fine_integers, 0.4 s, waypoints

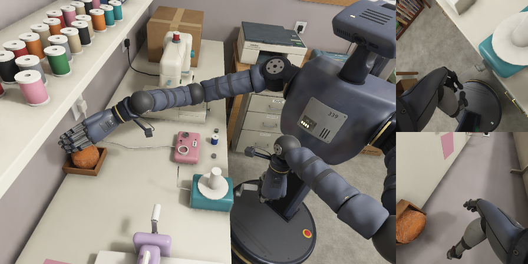R 727 -461 956, 44 -75 -50, 86 51 0, 96, tips 15 -18 120, 21 112 121, 4 112 122, -13 113 118, -28 110 98. L 319 -15 816, -35 -35 -87, -62 -61 49, 0, tips 18 -37 106, 19 -57 107, 7 -44 74, -10 -40 66, -21 -39 60. Camera 848 154 1506, -53 -51 -68, -75 66 9
72729,-46122,95640,10751,18717,-6141,9600,1526,-1823,12000,2121,11187,12068,363,11199,12183,-1266,11271,11846,-2773,11019,9821,31911,-1534,81572,24468,-10178,-2645,0,1798,-3670,10642,1901,-5696,10744,658,-4351,7403,-1004,-4022,6607,-2127,-3934,5989

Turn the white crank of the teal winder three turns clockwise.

72714,-46170,95587,10728,18728,-6128,9600,1582,-1822,11974,2111,11132,12093,368,11203,12178,-1273,11289,11840,-2766,11036,9811,33655,-3545,81190,24435,-10135,-2691,0,1791,-3682,10649,1898,-5715,10754,657,-4350,7411,-1016,-4000,6688,-2045,-3932,5979
